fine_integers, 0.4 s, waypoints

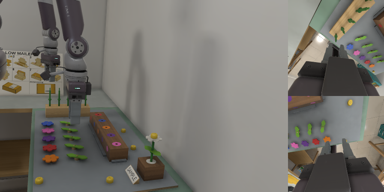R 368 -209 197, 0 1 -100, 0 -100 -1, 40. L 313 355 203, 0 0 -100, 52 -86 0, 24. Base. Camera 268 -1025 491, 36 90 -25, 93 -35 10
36800,-20929,19697,-31346,-1,77,4042,31271,35486,20258,30254,8401,-84,2371,0,0,0

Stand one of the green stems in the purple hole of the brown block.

37252,-23884,18271,-31452,-3,59,4042,31130,35700,19777,30101,8951,35,2371,12,-9,-3
